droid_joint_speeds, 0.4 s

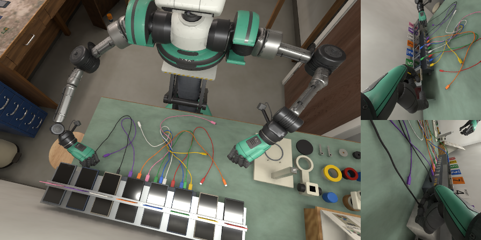R joints 51 58 -52 65 118 -55 -122, 598 -368 35, 58 2 -81, -2 100 1, 1, tips 17 35 106, 19 57 107, 6 45 63, -11 43 56, -22 42 51. L joints 93 84 -81 118 97 -54 -40, 482 281 231, 33 15 -93, -42 91 0, 14, tips 17 -26 106, 17 -68 108, 6 -44 75, -10 -40 66, -21 -39 60. Torso joints 264. Base. Camera 672 90 909, -41 -9 -91, -20 98 0

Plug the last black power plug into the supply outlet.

[0.00, -0.03, 0.01, -0.05, 0.00, 0.02, -0.03, 1.00, 0.000, 0.000, 0.000, 0.000, 0.000, 0.000, 0.000, 0.000, 0.000, 0.000, 0.000, 0.000, 0.000, 0.000, 0.000, 0.00, 0.00, 0.00, 0.00, 0.00, 0.00, 0.00, 0.84, 0.000, 0.000, 0.000, 0.000, 0.000, 0.000, 0.000, 0.000, 0.000, 0.000, 0.000, 0.000, 0.000, 0.000, 0.000, 0.000, 0.000, 0.000, 0.000]
